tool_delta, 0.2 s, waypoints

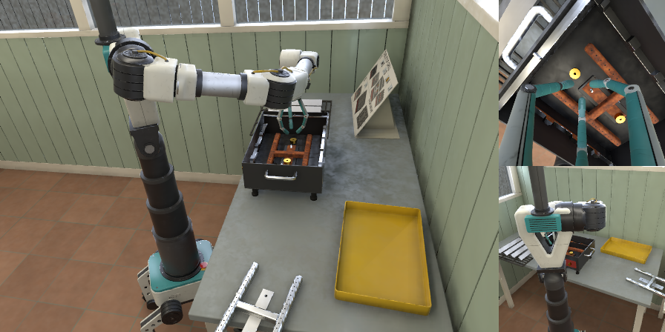R 110 773 1354, 0 100 1, 5 1 -100, 35, tips 0 -25 200, 20 12 199, -21 12 199. Base. Camera 908, -5 57 82, 100 9 0

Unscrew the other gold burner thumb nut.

R492528498499500580501t500500500i500500500m500500500 B500500500
